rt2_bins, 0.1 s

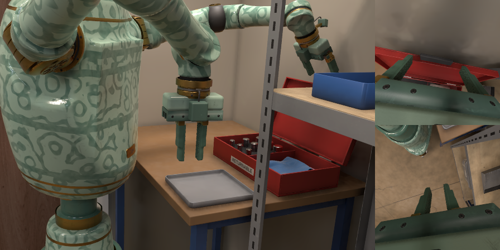R 343 -186 190, -1 0 -100, 87 49 -1, 28. L 636 401 304, 46 35 -82, 60 -80 -1, 106. Base. Camera 497 -946 449, -20 95 -25, 97 22 5

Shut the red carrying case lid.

0 128 128 128 128 128 128 190 129 128 126 128 128 128 9 128 128 128
